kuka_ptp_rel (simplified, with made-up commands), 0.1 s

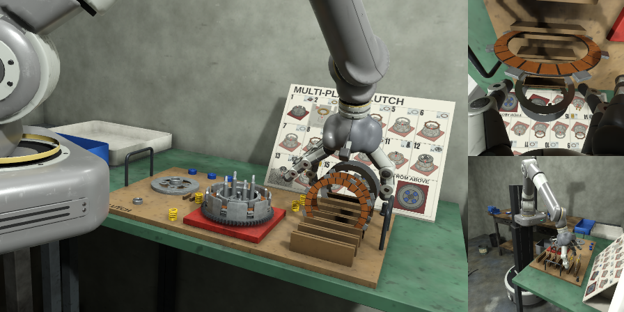R joints 27 38 20 100 -6 30 -136, 704 -77 89, 34 15 -93, -40 92 0, 130, tips 0 -78 176, 30 125 157, 0 75 179, -30 121 160. Torso joints 782. Camera -69 -545 360, 66 71 -25, 74 -66 7

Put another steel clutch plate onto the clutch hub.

PTP_REL {A1 -0.03, A2 0.36, A3 -0.03, A4 -0.06, A5 0.00, A6 -0.34, A7 0.08}
GRIP(124.4)
SET_thumb({thumb_x 0.0, thumb_y 2.5, thumb_z 0.0})
SET_index({index_x 0.0, index_y -4.4, index_z 3.3})
SET_middle({middle_x 0.0, middle_y -3.5, middle_z 1.0})
SET_ring({ring_x 0.0, ring_y -4.8, ring_z 3.7})
